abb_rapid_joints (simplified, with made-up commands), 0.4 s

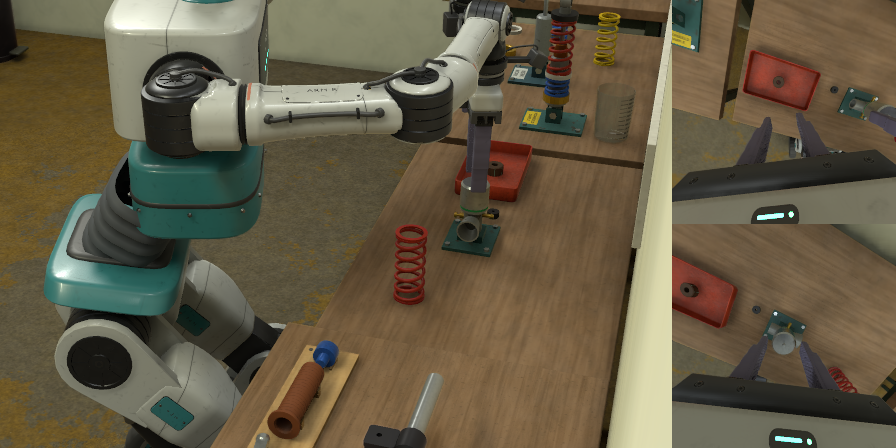R joints 91 1 -86 71 -90 94 -110, 480 50 122, 0 0 -100, 0 -100 0, 60. L joints 90 51 -79 95 92 -101 53, 483 277 158, 0 0 -100, 15 -99 0, 46. Torso joints 218. Base. Camera 249 -1573 932, 0 87 -49, 100 0 0
T_ROB_R: MoveAbsJ [91.3,1.0,-86.4,71.2,-89.8,93.6,-109.8], v10, fine, tool0;
T_ROB_R: g_MoveTo 59.9;
T_ROB_L: MoveAbsJ [90.4,51.1,-78.9,95.5,91.5,-101.3,53.0], v10, fine, tool0;
T_ROB_L: g_MoveTo 45.7;
Set_torso [217.6];
Set_base [0.0,0.0,0.0];

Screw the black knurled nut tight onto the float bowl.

T_ROB_R: MoveAbsJ [96.3,9.4,-82.7,76.4,-85.8,99.4,-112.3], v300, fine, tool0;
T_ROB_R: g_MoveTo 89.9;
T_ROB_L: MoveAbsJ [87.6,43.4,-80.0,92.8,88.8,-98.3,73.0], v150, fine, tool0;
